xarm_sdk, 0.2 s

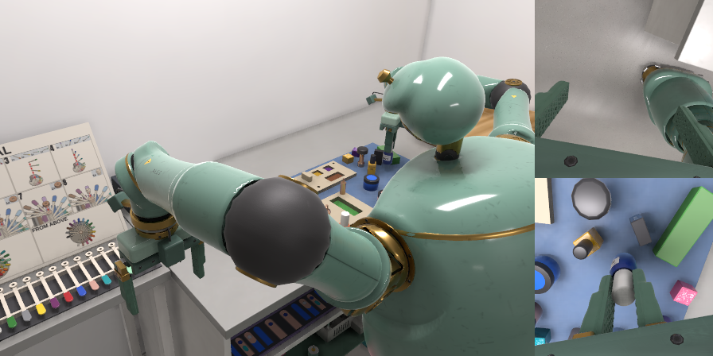R 523 -451 93, 1 0 -100, 30 -95 0, 20. L 328 437 217, 0 0 -100, 0 -100 0, 110. Base. Camera -184 672 745, 64 -56 -52, -66 -75 0
right.set_servo_cartesian([523.3, -450.8, 92.5, -180.0, -0.3, 17.5])
right.set_gripper_position(152)
left.set_servo_cartesian([328.1, 437.0, 216.8, -180.0, 0.2, 0.0])
left.set_gripper_position(850)
base.move(0.0, 0.0, 0.0)

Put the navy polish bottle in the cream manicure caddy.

right.set_servo_cartesian([520.2, -441.2, 131.0, -180.1, -0.2, 17.5])
right.set_gripper_position(0)
left.set_servo_cartesian([328.1, 437.5, 216.7, -180.0, 0.2, 0.0])
base.move(0.2, 0.0, 0.0)
